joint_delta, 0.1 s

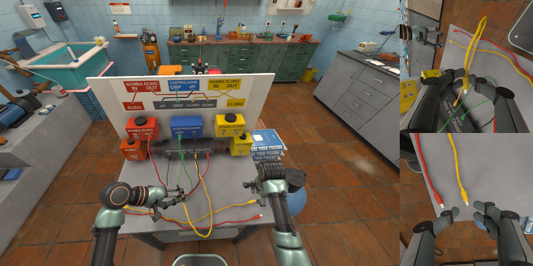R joints -3 4 113 0 -109 -1, 393 -264 71, 0 -7 -100, 100 3 -1, 25, tips 0 -22 146, 12 21 146, -12 20 146. L joints -19 2 135 46 -96 -50, 340 85 181, 19 -70 -69, -36 60 -71, 5, tips 0 11 143, 12 -10 146, -12 -12 146. Torso joints 859. Base. Head 0 46. Camera 137 9 762, 69 0 -72, 0 -100 1

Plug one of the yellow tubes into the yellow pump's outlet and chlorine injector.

R500493501491499497499t500500500i500500500m500500500 L500514499512508506495t500471481i500525487m500525486 B482449469
